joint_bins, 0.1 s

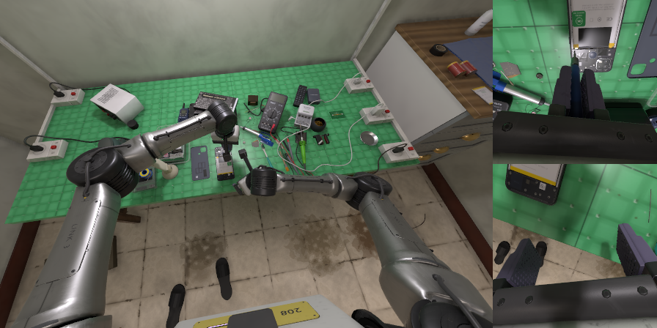R joints 45 30 -74 123 33 -87 52, 416 -42 60, 37 21 -90, 49 -87 0, 94. L joints 75 14 -90 78 76 -83 -128, 565 14 89, 0 0 -100, 22 98 0, 13. Torso joints 261. Camera 219 -9 667, 40 -6 -92, -15 -99 0

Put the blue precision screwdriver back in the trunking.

128 128 128 128 128 128 128 255 129 127 127 127 129 127 125 23 128
